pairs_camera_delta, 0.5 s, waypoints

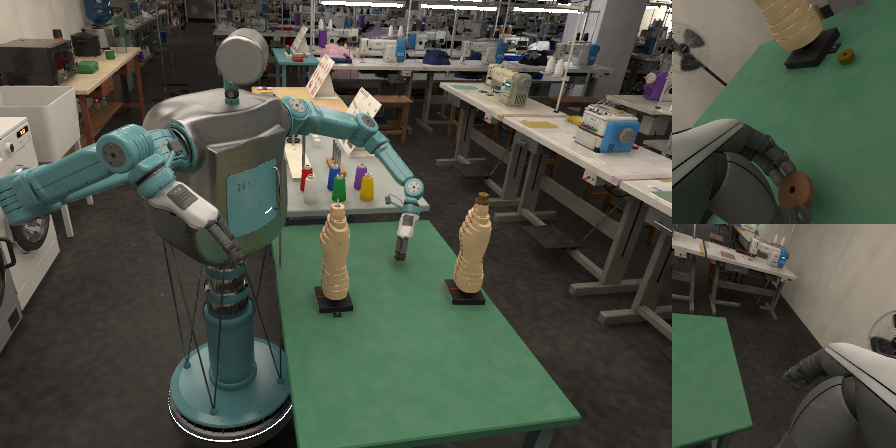R -221 42 867, 13 73 67, 82 29 -48, 96, tips 15 -11 123, 21 103 125, 4 104 125. L 222 101 1634, -5 89 46, 19 -44 88, 32, tips 16 -25 124, 24 -73 125, 7 -71 125. Base. Camera 866, 4 -89 -46

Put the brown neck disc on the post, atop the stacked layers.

R: position x=+0 y=+0 z=+0 thumb thumb_x=+0 thumb_y=-1 thumb_z=+0 index index_x=+0 index_y=+1 index_z=+0 middle middle_x=+0 middle_y=+0 middle_z=+0 | L: position x=-27 y=-72 z=-83 rotation rx=+0.0 ry=+0.9 rz=+0.3 grip=-15 thumb thumb_x=+2 thumb_y=-15 thumb_z=-4 index index_x=-1 index_y=+9 index_z=-1 middle middle_x=-1 middle_y=+7 middle_z=-2
